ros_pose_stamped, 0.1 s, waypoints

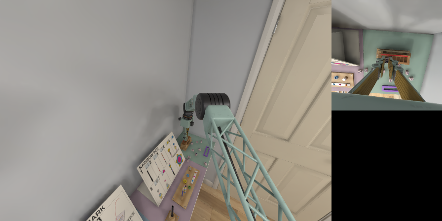R 897 567 115, 0 -1 -100, 100 -6 0, 13. Base. Camera 57 260 863, 75 49 -45, 54 -84 0
pose: {position: {x: 0.8969, y: 0.5665, z: 0.1152}, orientation: {x: 0.727, y: 0.686, z: -0.001, w: 0.002}}
gripper: {position: 0.0127}
base: {forward: 0.0000, left: 0.0000, turn_left: 0.000}

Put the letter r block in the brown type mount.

pose: {position: {x: 0.8980, y: 0.5677, z: 0.1097}, orientation: {x: 0.710, y: 0.704, z: 0.000, w: 0.002}}
gripper: {position: 0.0004}
base: {forward: 0.0000, left: -0.0003, turn_left: 0.000}
